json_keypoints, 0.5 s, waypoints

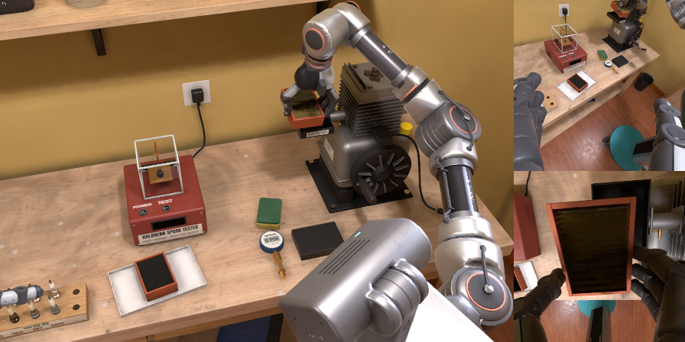R 670 -379 1232, 21 -2 -98, -31 -95 -4, 75, tips 0 -49 145, 23 44 146, 0 44 147, -23 44 147. L 454 377 1364, 34 -81 -48, -87 -46 16, 126, tips 0 76 145, 23 -74 147, 0 -74 147, -23 -74 147. Base. Camera -160 318 2012, 62 -41 -68, -56 -83 -1
{"right": {"points": [644.6, -376.0, 1349.7, 684.7, -333.9, 1234.5, 655.0, -424.0, 1230.4], "thumb": [0.0, -48.9, 144.7], "index": [23.0, 43.9, 146.4], "middle": [0.0, 43.8, 146.6], "ring": [-23.0, 43.7, 146.7]}, "left": {"points": [412.5, 473.8, 1421.6, 390.1, 343.1, 1375.1, 517.4, 411.0, 1352.5], "thumb": [0.0, 75.7, 144.9], "index": [23.0, -74.1, 146.5], "middle": [0.0, -74.1, 146.5], "ring": [-23.0, -74.1, 146.5]}, "base": [0.0, 0.0, 0.000]}

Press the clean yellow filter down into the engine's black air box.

{"right": {"points": [693.8, -425.1, 1326.8, 707.7, -387.9, 1206.7, 681.2, -463.4, 1206.9], "thumb": [0.0, -33.1, 143.3], "index": [23.0, 35.1, 145.8], "middle": [0.0, 34.8, 146.3], "ring": [-23.0, 35.1, 146.4]}, "left": {"points": [413.0, 474.3, 1421.3, 390.5, 343.6, 1375.0, 517.9, 411.4, 1352.2]}}
